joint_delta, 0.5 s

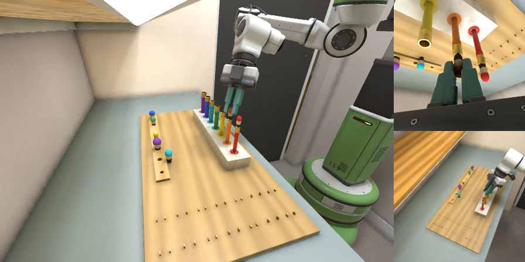R joints 55 99 -96 136 73 -57 42, 799 101 1085, 34 34 -88, -71 71 0, 13. Torso joints 462. Camera 1030 531 1293, -24 -83 -51, -96 28 1

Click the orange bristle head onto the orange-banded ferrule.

R496497496498500496501487
